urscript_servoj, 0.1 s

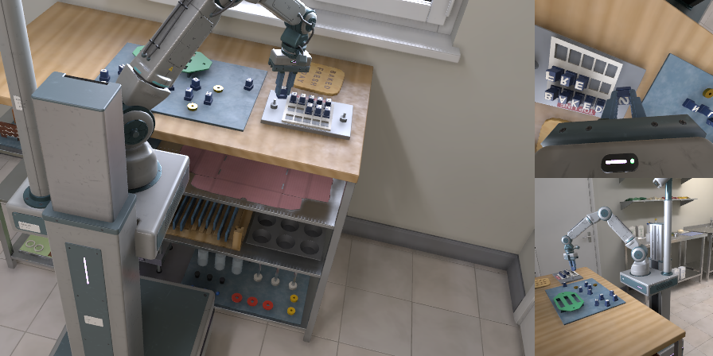R joints 48 34 14 93 -7 59 -59, 474 -324 97, -6 7 -100, -45 89 9, 20. Torso joints 499. Base. Camera -948 -418 971, 76 5 -65, 17 -98 11
servoj([0.8396, 0.5949, 0.2377, 1.6174, -0.1281, 1.0374, -1.0299])
rq_move(209)
set_torso([0.499])
set_base([0.000, 0.000, 0.0000])

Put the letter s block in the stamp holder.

servoj([0.8720, 0.6276, 0.2756, 1.5735, -0.1557, 1.0604, -1.1964])
rq_move(255)
